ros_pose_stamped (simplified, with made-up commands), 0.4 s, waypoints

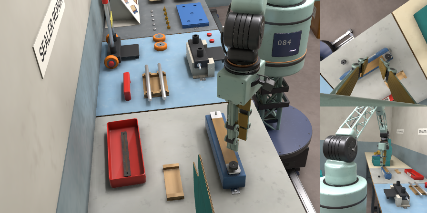R 804 -395 923, 1 -1 -100, 75 -66 1, 45. Camera 1638 -638 1684, -80 3 -59, 9 99 -8
pose: {position: {x: 0.8037, y: -0.3950, z: 0.9226}, orientation: {x: 0.911, y: 0.413, z: 0.003, w: 0.005}}
gripper: {position: 0.0453}

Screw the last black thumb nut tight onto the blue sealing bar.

pose: {position: {x: 0.7652, y: -0.3790, z: 0.9256}, orientation: {x: 0.728, y: 0.685, z: -0.002, w: 0.000}}
